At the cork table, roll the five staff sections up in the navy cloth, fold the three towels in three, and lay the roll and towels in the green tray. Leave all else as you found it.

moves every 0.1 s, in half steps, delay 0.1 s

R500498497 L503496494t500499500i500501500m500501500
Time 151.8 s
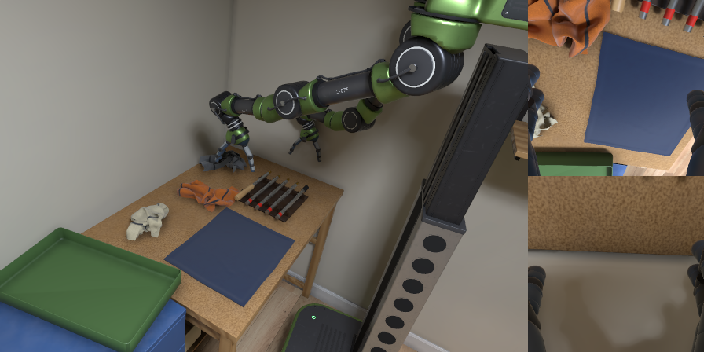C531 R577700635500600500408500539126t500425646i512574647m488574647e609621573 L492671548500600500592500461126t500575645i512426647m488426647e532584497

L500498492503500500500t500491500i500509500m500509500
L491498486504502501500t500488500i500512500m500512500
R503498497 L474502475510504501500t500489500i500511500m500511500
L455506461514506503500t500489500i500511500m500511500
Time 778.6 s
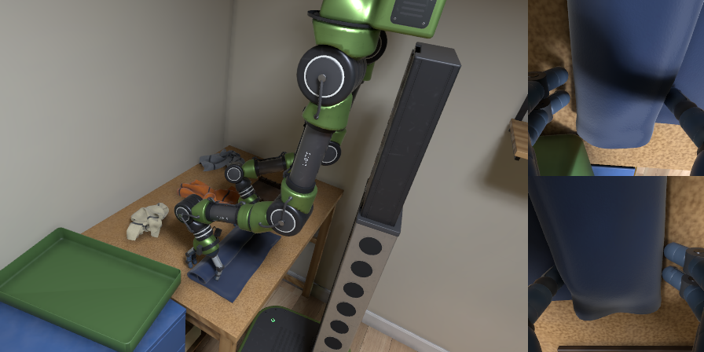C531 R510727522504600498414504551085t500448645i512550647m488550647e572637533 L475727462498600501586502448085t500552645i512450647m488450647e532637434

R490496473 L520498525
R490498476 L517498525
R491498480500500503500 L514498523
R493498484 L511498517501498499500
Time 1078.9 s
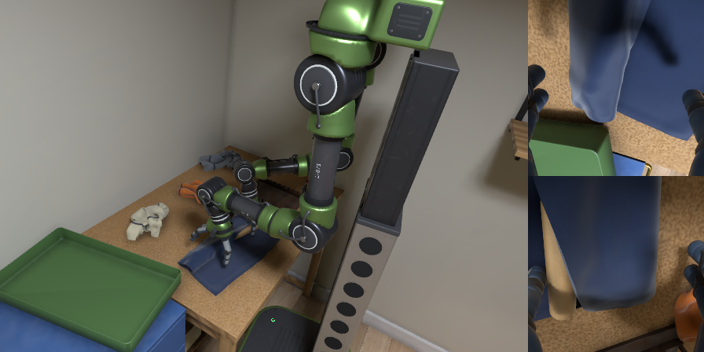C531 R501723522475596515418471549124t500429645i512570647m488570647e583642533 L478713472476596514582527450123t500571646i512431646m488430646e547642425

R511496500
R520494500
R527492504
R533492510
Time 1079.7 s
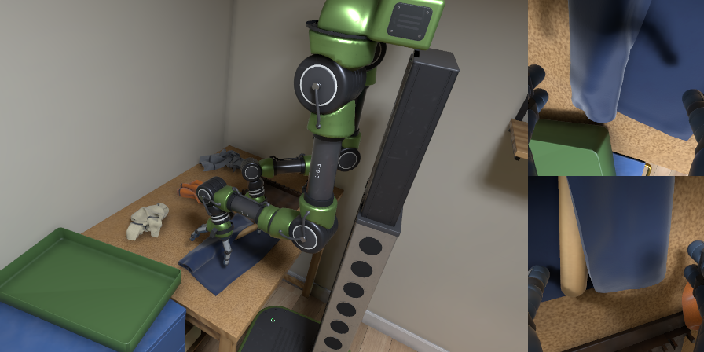C531 R509721526475596515418471549124t500429645i512570647m488570647e592642534 L478713472476596514582527450123t500571646i512431646m488430646e547642425

R523500542
R512502542501500501500
R504506538
R492506531
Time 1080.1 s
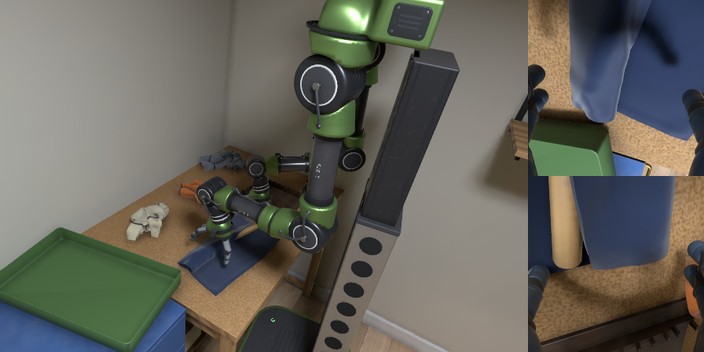C531 R512721532475596515418471549124t500429645i512570647m488570647e595641533 L478713472476596514582527450123t500571646i512431646m488430646e547642425

R483506523
R480504514
R483502509
hold
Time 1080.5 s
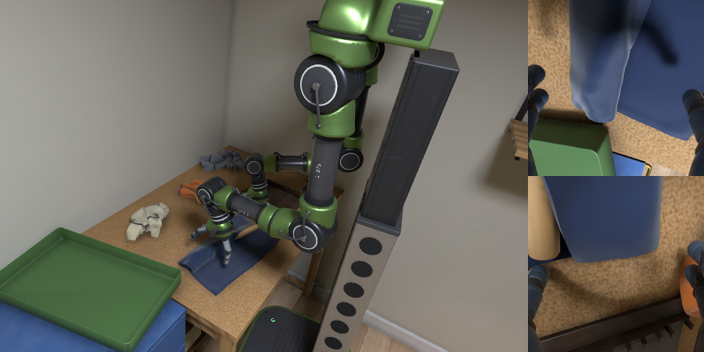C531 R510722537474595515418470549124t500429645i512570647m488570647e593642532 L478713472476596514582527450123t500571646i512431646m488430646e547642425

hold
hold
hold
R500500500
R499500499
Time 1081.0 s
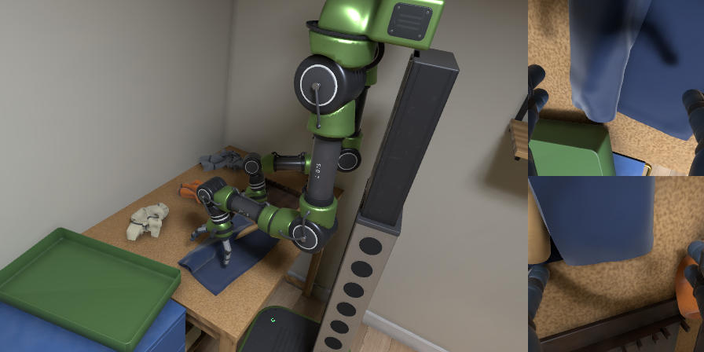C531 R508722537474595515418470549124t500429645i512570647m488570647e591642532 L478713472476596514582527450123t500571646i512431646m488430646e547642425

R497500494
R496498493
R493498490
R491498489
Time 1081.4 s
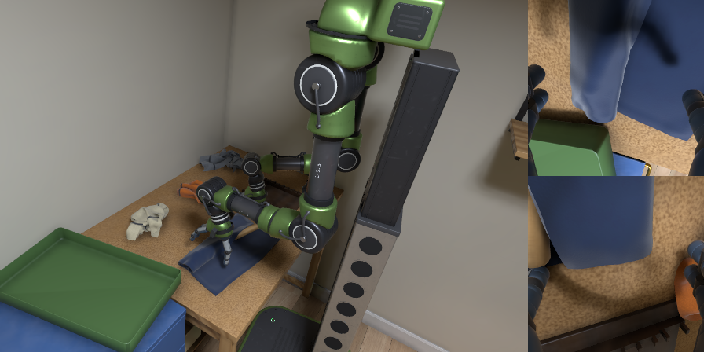C531 R507723537474595516418470549124t500429645i512570647m488570647e591642532 L478713472476596514582527450123t500571646i512431646m488430646e547642425

R493498487
R493498487
R491498489
R490498487
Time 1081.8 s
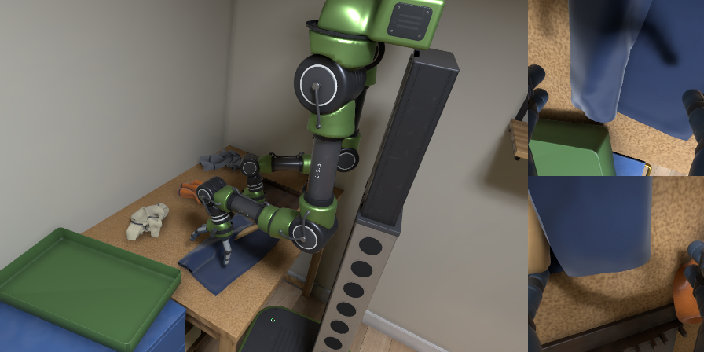C531 R506722535474595516418470549124t500429645i512570647m488570647e589642532 L478713472476596514582527450123t500571646i512431646m488430646e547642425

R491498489
R493498490
R496498493
R497498494
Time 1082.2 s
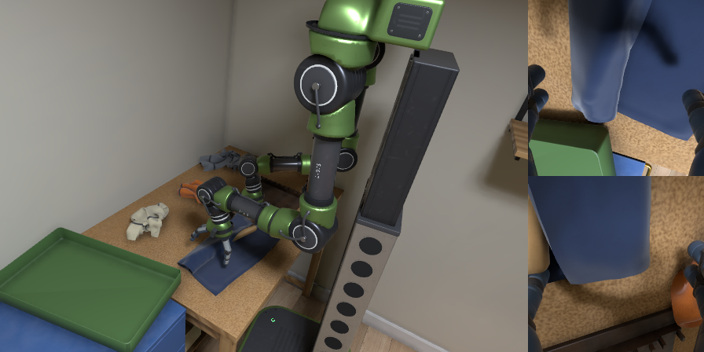C531 R504722533474595516418470549124t500429645i512570647m488570647e588642533 L478713472476596514582527450123t500571646i512431646m488430646e547642425

hold
hold
hold
hold
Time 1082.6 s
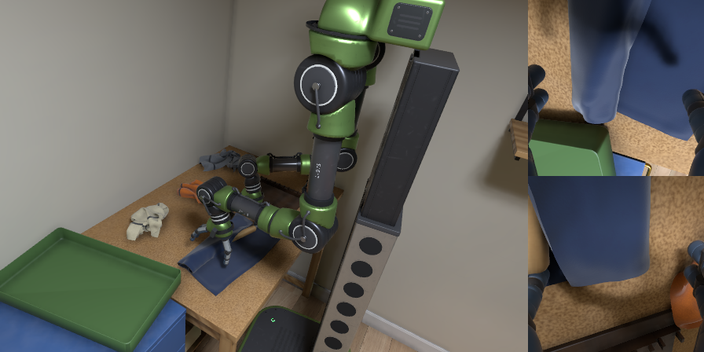C531 R504722532474595515418470549124t500429645i512570647m488570647e587642533 L478713472476596514582527450123t500571646i512431646m488430646e547642425

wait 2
R503498500 L500500500
R506498503 L496502504
R510498504 L489504509
R514498506 L482506513499500499500
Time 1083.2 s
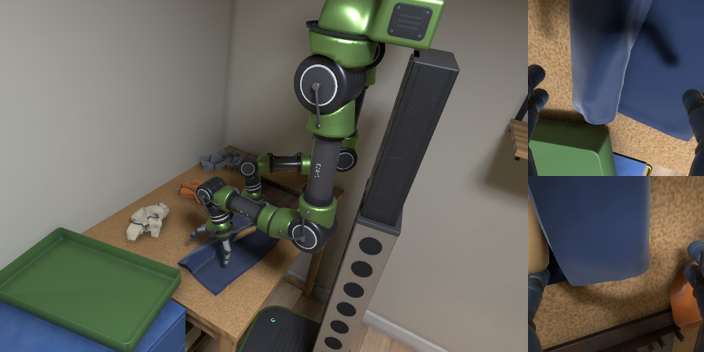C531 R504722533474595515418470549124t500429645i512570647m488570647e588642533 L478714473476596514582527450123t500571646i512431646m488430646e546642425

R520498500 L476506516
R524498493 L472508520500500497500
R525498480 L470510521500500497500
R521498470 L470510521499500496500
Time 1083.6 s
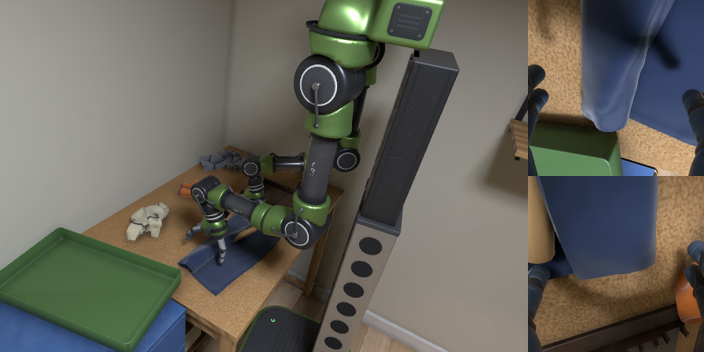C531 R507722532474595515418470549124t500429645i512570647m488570647e590642533 L473715476478597513583526450123t500571646i512431646m488430646e542642428

R511500466 L476510516497500497500
R500500466499500499500 L483512511496500496500
R487500465 L490514507
R481502465497500497500 L493516504
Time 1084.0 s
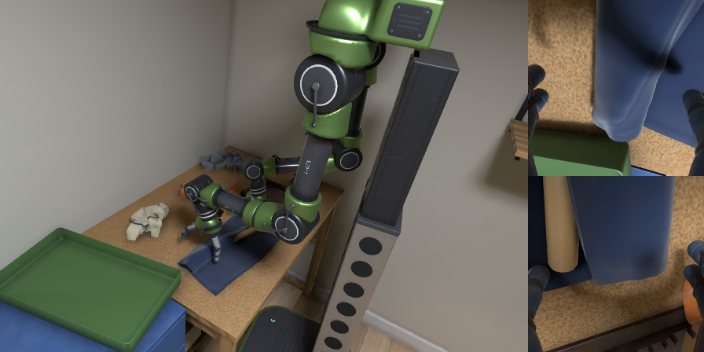C531 R508722527475595515418470549124t500429645i512570647m488570647e592642533 L469717479480597512583523450123t500571646i512431646m488430646e536642432

R477502466 L494518503
R474502469 L496520501501500501500
R476504473497498497500 L499518501
R476504479 L500518500503500503500
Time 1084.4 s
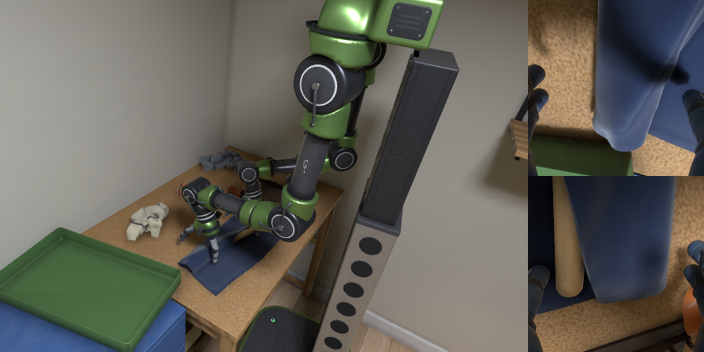C531 R504722521476596515418472549124t500429645i512570647m488570647e587642534 L468721479480597511583523450123t500571646i512431646m488430646e533642434

R482504487 L500514500
R487502493499500499500
L501504501
hold
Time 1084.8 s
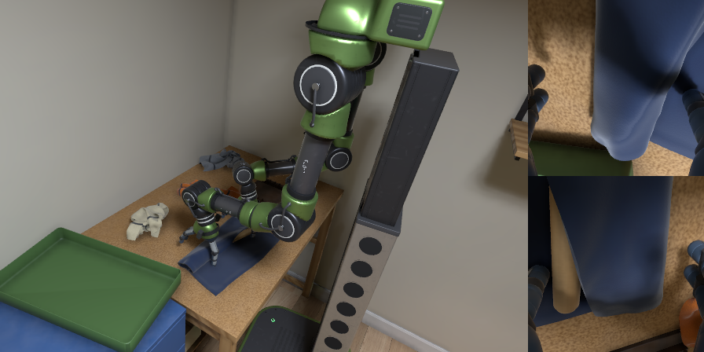C531 R501723519477596513417473549124t500429645i512570647m488570647e582642533 L468723479479597512583524450123t500571646i512431646m488430646e533642434

L503500500
hold
hold
hold
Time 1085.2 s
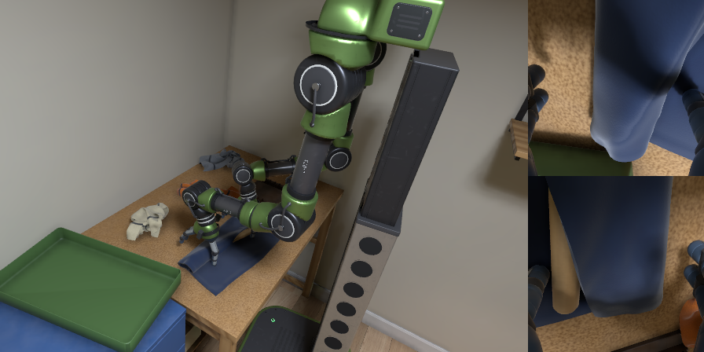C531 R501723519477596513417474549124t500429645i512570647m488570647e582642533 L468723479479597512583524450123t500571646i512431646m488430646e533642434

hold
hold
hold
hold
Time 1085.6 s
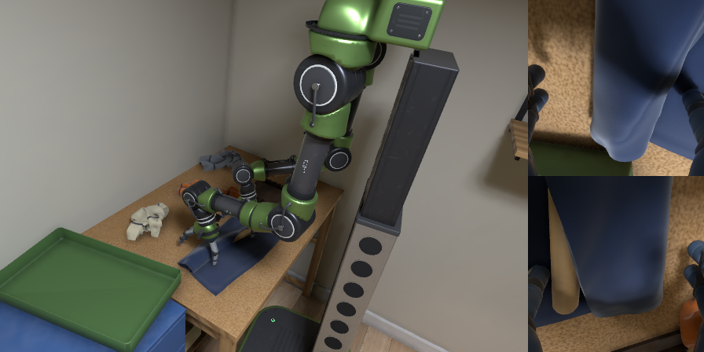C531 R501723519477596513417474549124t500429645i512570647m488570647e582642533 L468723479479597512583524450123t500571646i512431646m488430646e533642434

hold
hold
R500500500499500499500 L501500499499500499500
R497502500499500496500 L500502500497500497500
R494504503496500493500 L499504501496500493500
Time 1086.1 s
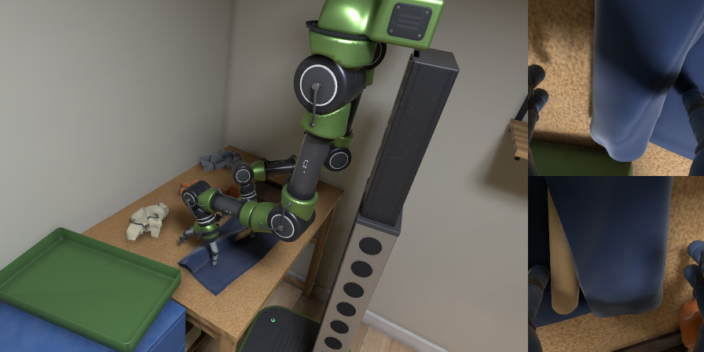C531 R501723519478597513417474549124t500429645i512570647m488570647e581642533 L468723479480597512583524450123t500571646i512431646m488430646e533642434

R493508504494500489500 L499508501493500490500
R493510504491500486500 L499510501491500486500
R494512503490500482500 L499512501489500483500
R497514503489500480500 L499512501491500483500
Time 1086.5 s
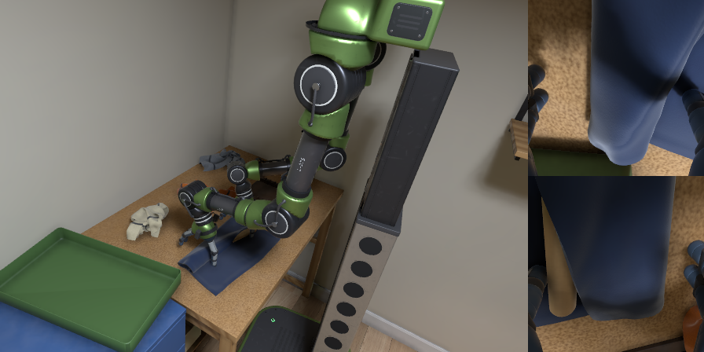C531 R500725520486599508415483550124t500429645i512570647m488570647e575642532 L467725479487599507585515449123t500571646i512431646m488430646e528642438

R499514501489500480500 L497512503493500487500
R501512501490500482500 L499510501496500490500
R503510500490500484500 L500508500496500493500
R501508499493500487500 L500506500
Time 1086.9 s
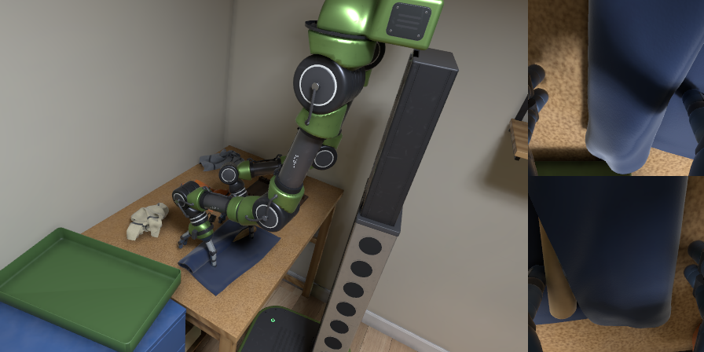C531 R499727520496600503414495551124t500429645i512570647m488570647e569642532 L467727480494600504585507448124t500571646i512431646m488430646e523641441

R503506500494500492500 L500506500497498497500
hold
hold
L503502500501500501500
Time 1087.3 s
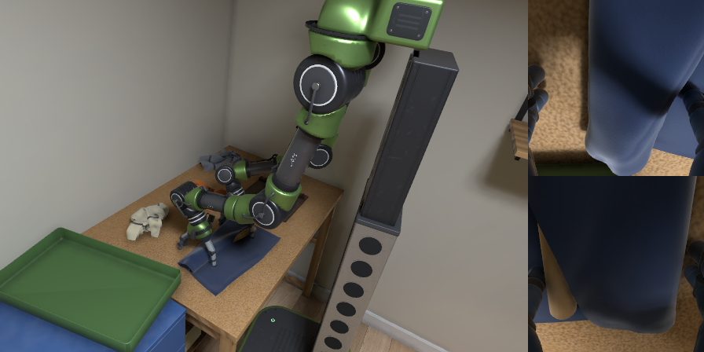C531 R500728520501600499414501551124t500429646i512570647m488570647e565641532 L467728480496600502586504449124t500572645i512431646m488430646e521640442

Lt500499500
hold
hold
hold
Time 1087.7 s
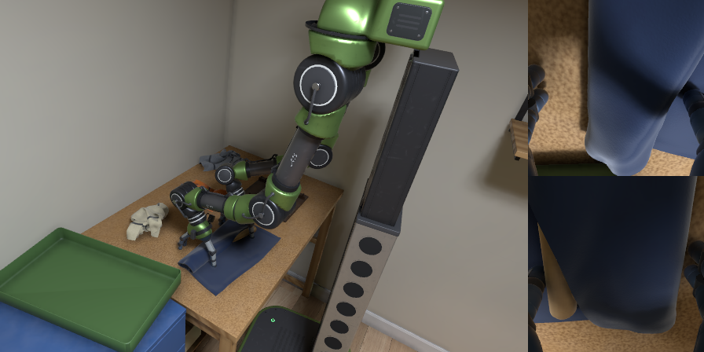C531 R500728520501600499414501551124t500429646i512570647m488570647e565641532 L467728480496600502586504449124t500571645i512431646m488430646e521640442

Lt500499500
Rt500507500i500493500m500493500 Lt500491500i500508500m500508500
R500500500t500512500i500488500m500488500 L504500499t500487500i500512500m500512500
R499500501t500512500i500489500m500489500 L504500499t500486501i500512500m500512500
R496500501t500498500i500489500m500489500 L504500499t500486501i500512500m500512500
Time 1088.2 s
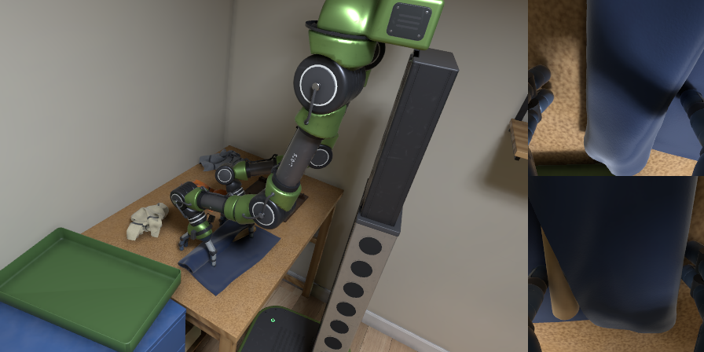C531 R500728520501600499414501551111t500435646i512563647m488563647e565641532 L467728480496600502586504449111t500566645i512438647m488438647e521640442

Ri500489500m500489500 L504500499t500496501i500501500m500501500
R496498501t500504500i500499500m500499500 L506500497t500492501i500504500m500504500
Rt500514501i500499501m500499501 Lt500494500i500505500m500505500
R497498503t500519501i500495501m500496501 L506502497501500501500t500495500i500505500m500505500
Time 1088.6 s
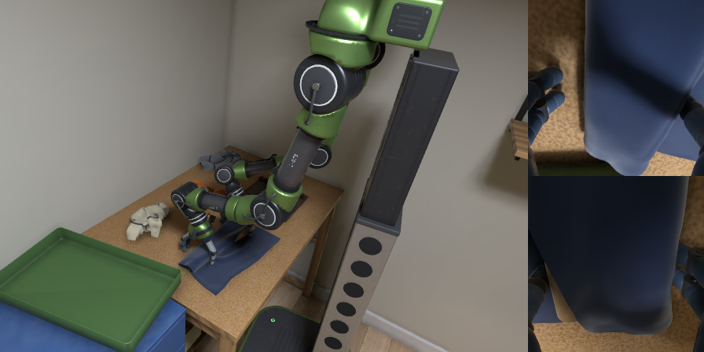C531 R499728520501600499414501551101t500435646i512553647m488553647e564641532 L468728479496600502586505449095t500558645i512446647m488445647e522640442

R497500503501500501500t500517501i500491501m500492501 L506500497t500495500i500503500m500504500
R494500503t500515500i500490500m500491500 L506500497t500495501i500503500m500503500
R494500503t500513500i500490500m500490500 L506500497501500501500t500490501i500507500m500507500
R494500503t500512499i500490499m500490499 Lt500498500i500501500m500501500
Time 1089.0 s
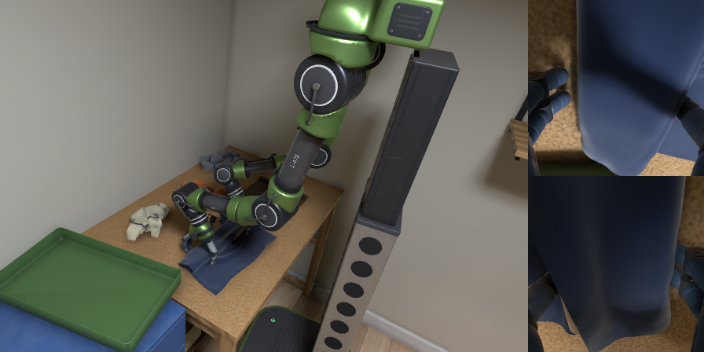C531 R498728521500600500414501551082t500451646i512550648m488550648e563641532 L469728479496600503586505449086t500553645i512451647m488451647e523641441

R496502504t500512499i500489499m500489499 L503502497t500498500i500498500m500498500
R496500504i500491499m500492499 L503502497t500499500i500497500m500497500
R496500504m500493499 L506502497t500498500
R494500503 L506500497
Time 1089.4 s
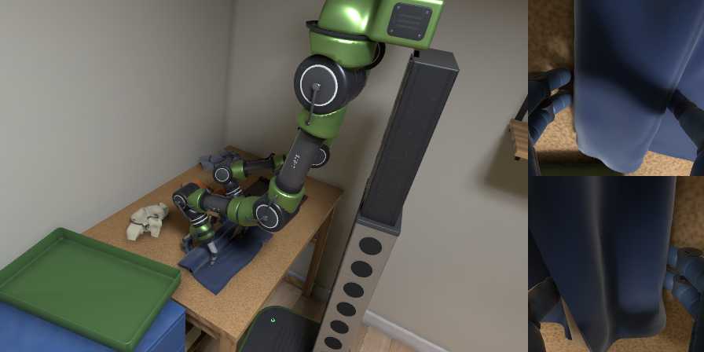C531 R497728521501600500414501551065t500459645i512541647m488541647e562641532 L469728479496600503586505449082t500551645i512452647m488452647e523641441

R494500503t500504500m500497500
R493500504
R493500504t500503500i500498500m500498500 L500502500501500501500
R493500504t500503500i500499500m500499500 L499502501
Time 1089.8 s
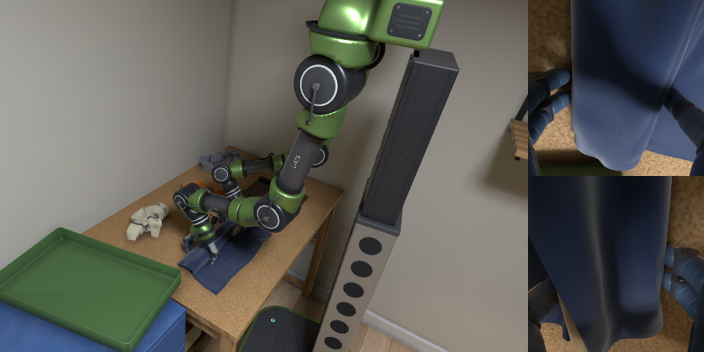C531 R496728522501600500414501551063t500459645i512539647m488539646e561640532 L469728478495600503586505449081t500549645i512452647m488451647e524641440

R496500504 L497502503
R496500504t500502500 L496500501
R496500504 L496500501
Lt500499501
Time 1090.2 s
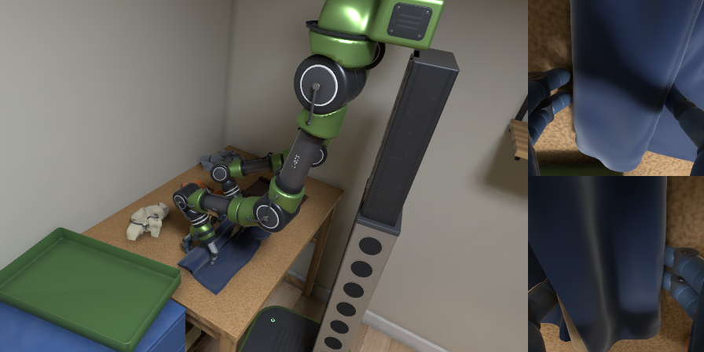C531 R495728522500600500414501551063t500458646i512539647m488539646e560640532 L469728479496600503586505449082t500551645i512452647m488451647e523641441

hold
Lt500498501
Rm500500501 Lt500497500
hold
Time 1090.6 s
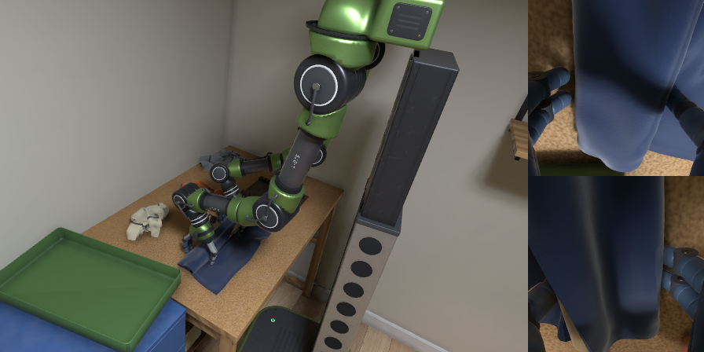C531 R495728523500600500414501551064t500458646i512539647m488539646e559640533 L469728479496600503586505449083t500552646i512452647m488451647e523641441

hold
R500498500m500499499 Lt500497500
R499498501t500501500i500502500m500501499 Lt500496501
R497496503501500501500t500496500i500506500m500506499
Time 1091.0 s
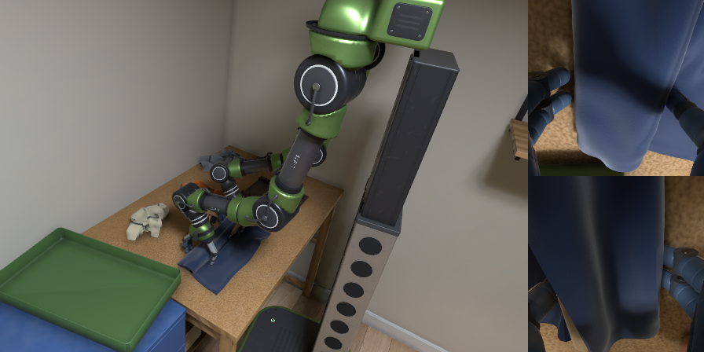C531 R495728523500600500414501551064t500458646i512539647m488539647e559640532 L469728479496600503586505449083t500551645i512452647m488451647e523641441

R494492503501500504500t500492500i500510500m500510500
R494490503503500506500t500492500i500509500m500509500 Lt500496500
R494488503503500506500t500494500
R493488504503500506500 Lt500496500
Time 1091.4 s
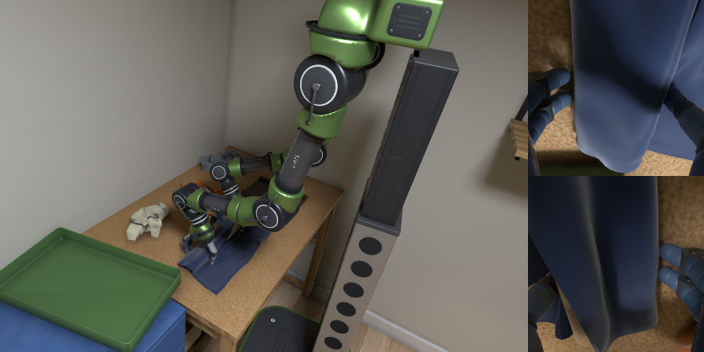C531 R494727523499600501414499551079t500451646i512547647m488547647e560640533 L469728479496600503586505449082t500551646i512452647m488451647e523641441

R492486506503500506500t500499500
R492486506503500506500t500501500
R492486506503500506500
R492488506504500504500
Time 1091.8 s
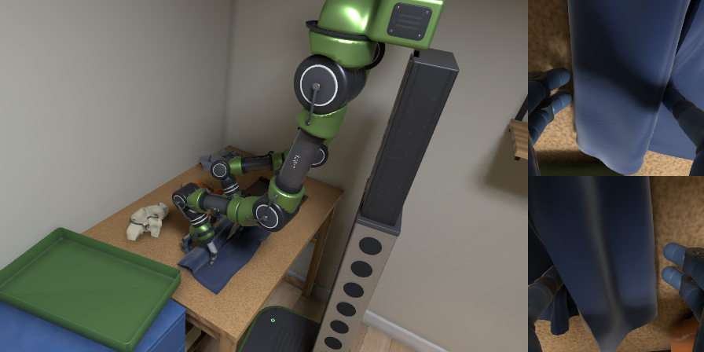C531 R492725524495600502414495551084t500448646i512549647m488549646e561640533 L469728479496600503586505449081t500550646i512452647m488451647e523641441

R490490507504500504500
R490490507
R489492506501500504500t500502500
R492494506
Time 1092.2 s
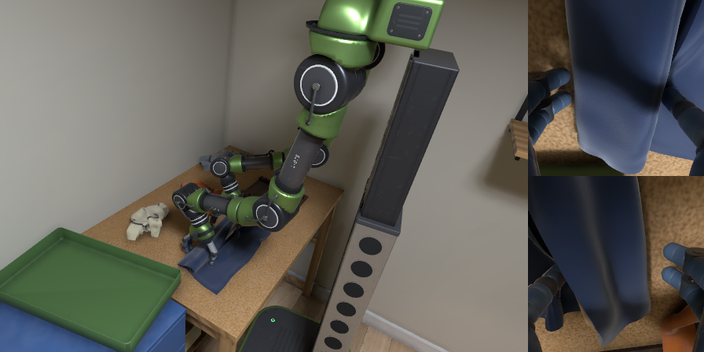C531 R490723526493600504414492551084t500448646i512549647m488549646e561640533 L469728479496600503586505449081t500550646i512452647m488451647e523641441

R494496503
hold
hold
hold
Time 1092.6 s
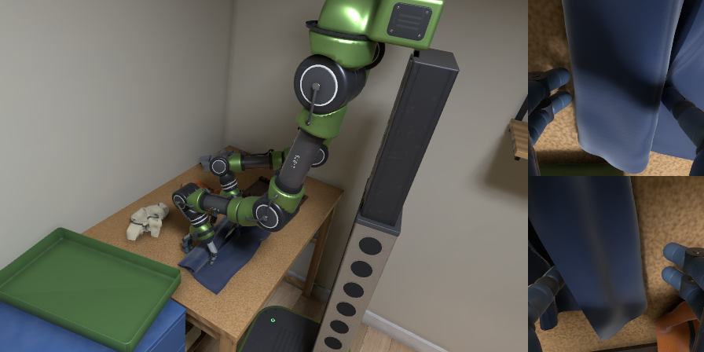C531 R489723526492600505414491551083t500449645i512549647m488549646e561640533 L469728479496600503586505449081t500550646i512452647m488451647e523641441

hold
Lt500497500
hold
Rt500498500i500503500m500503500 Lt500501500i500496500m500496500
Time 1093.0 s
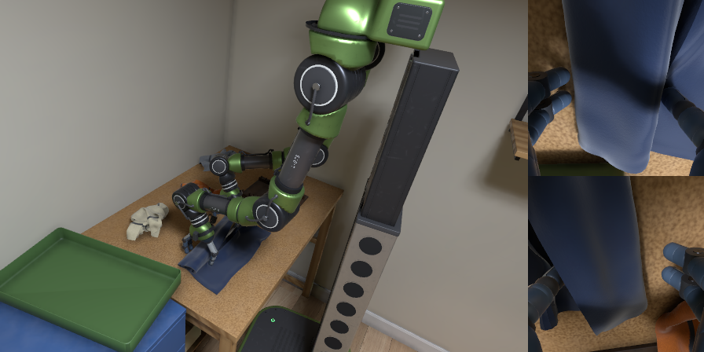C531 R489723526492600505414491551083t500449645i512549647m488549646e561640533 L469728479496600503586505449081t500550645i512452647m488451647e523641441

R500498500501500501500t500488500i500512500m500512500 L501498501501500504500t500510500i500488500m500488500
R499496501503500503500t500477499i500516500m500519500 L503496500t500518500i500483500m500483500
R500494500504500507500t500482500i500515500m500516500 L504492499501500507500t500524499i500485500m500485500
R504492499506500508500t500491500i500510500 L506488497503500508500t500522497i500489499m500489499
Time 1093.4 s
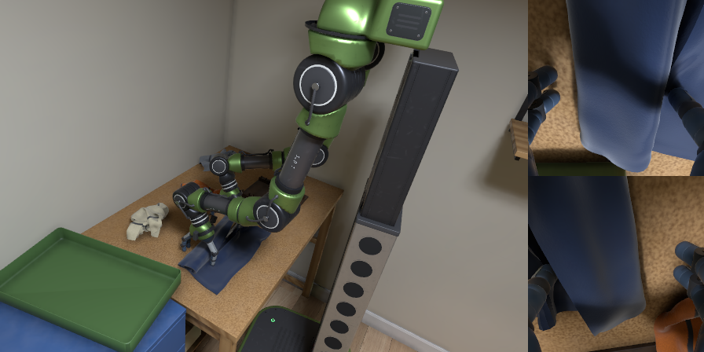C531 R488722526490599506415489551119t500430645i512565647m488567647e562641533 L469727479494600504586507449113t500566646i512436647m488435647e524641440

R506490497507500513500t500499500m500503500 L506486497507502513500t500515497
R507488499509500514500i500502500 L507482496510502516500
R506486497509500517500 L506478497510500518500i500499500m500499500
R508484497509500517500 L507476496511500520500t500500499
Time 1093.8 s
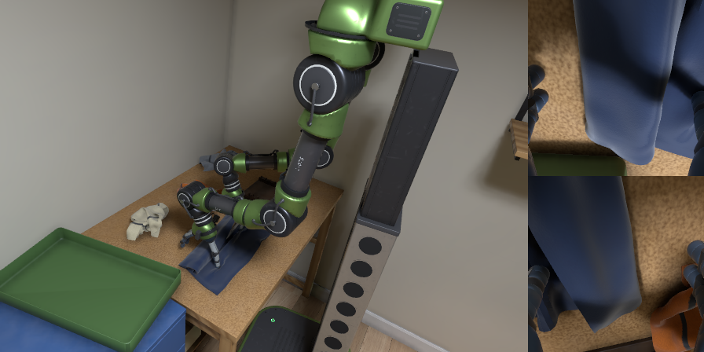C531 R489720526483598510416480550124t500429645i512570647m488570647e568642532 L469724478486599508584516449126t500580643i512430646m488430646e530642436

R510484496509500517500 L508474494511500520500t500498500
R514484494510500516500 L508474491511500520500t500495501
R520486491510500516500 L510474490510500518500t500493502
R523486489509500514500 L510476487510500516500
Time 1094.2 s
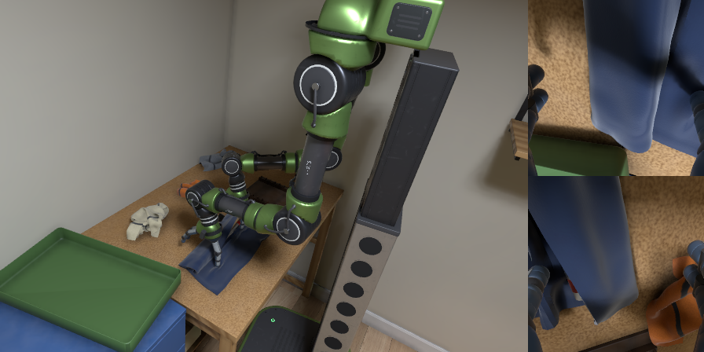C531 R490718525474595516418469549124t500429645i512570647m488570647e575642532 L470720477475596514582529451126t500575644i512430646m488430646e539642430

R525488489506500511500 L510478487507500513500t500496501
R528488489 L511482486506500508500
R528492489501500504500 L514486486
R531494486501500501500 L517490483
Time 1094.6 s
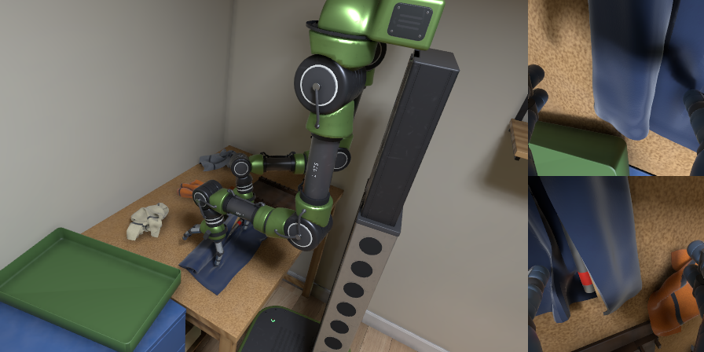C531 R494716524469593518420464548124t500429645i512570647m488570647e581642533 L471717476470594518580535452124t500571645i512430646m488430646e544642427

R532498484 L518492482
R537498483 L517494480
R537500483 L517496480
R535498484 L518500482
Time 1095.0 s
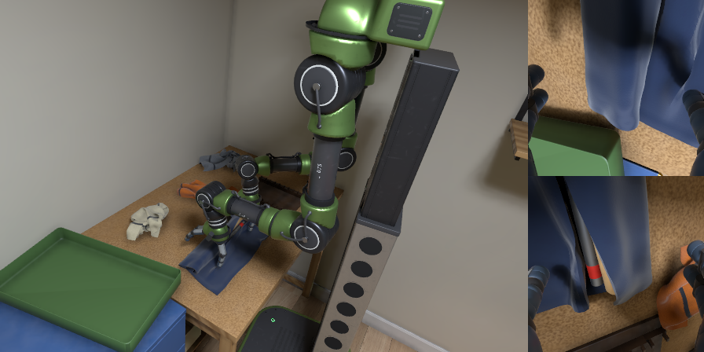C531 R500716521469593519420463548124t500429645i512570647m488570647e586642534 L474716472469593518580536452124t500571645i512430646m488430646e547642424

R531498486 L517500483
R530500487 L517500483
R525500489 L514498486
R521500490 L511498489
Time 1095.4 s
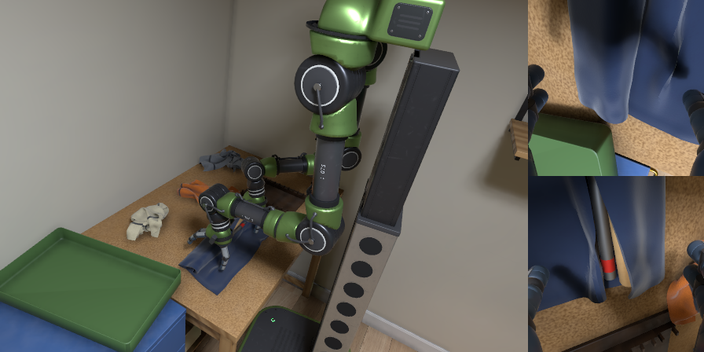C531 R505716519469593519420463548124t500429645i512570647m488570647e591642535 L477716469469593518580536452124t500571645i512430646m488430646e551641423

R517500491 L508500491
R511500494 L507500493
R507500496
R504498499
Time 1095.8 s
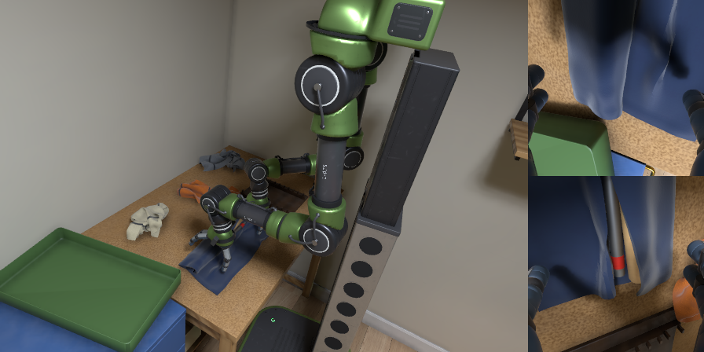C531 R507716517469593519420463548124t500429645i512570647m488570647e593642536 L478716468469593518580536452124t500571645i512430646m488430646e553641421

hold
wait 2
R503504500 L503502497
R504508499 L504506496501500501500
R507518499501500501500 L507514490
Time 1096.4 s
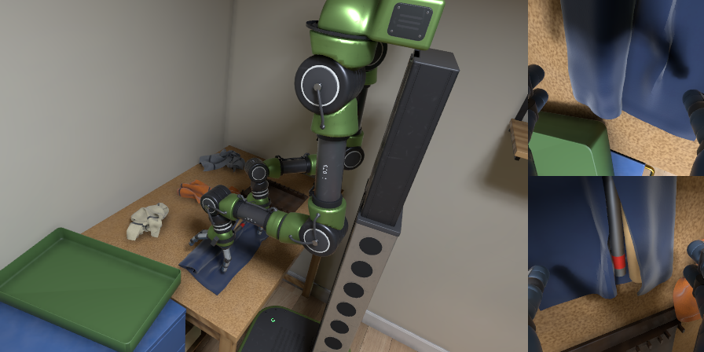C531 R508716517469593519420464548124t500429645i512570647m488570647e593641536 L478716468469593518580536452124t500571645i512430646m488430646e553641421

R510524499501500504500 L507520487501500504500
R510528499 L507526490
R507530499 L507528493
R504524499 L506524497
